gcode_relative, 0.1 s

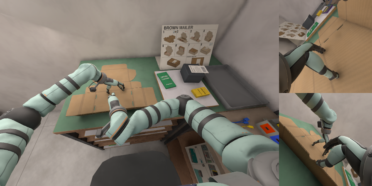R 405 72 91, 43 9 -90, 88 18 44, 44, tips 13 10 104, 18 67 105, 4 67 105. L 550 80 13, 0 -2 -100, -15 99 -2, 81, tips 15 7 103, 18 -89 104, 3 -92 105. Base. Head -8 44. Camera 156 -11 503, 59 -10 -80, -14 -99 2

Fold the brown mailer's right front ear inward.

T1 G91 G1 X-3.2 Y-10.0 Z-1.4 A-0.6 B1.5 C1.2 S44.2
T2 G91 G1 X0.0 Y0.0 Z0.0 A0.0 B0.0 C0.0 S80.1
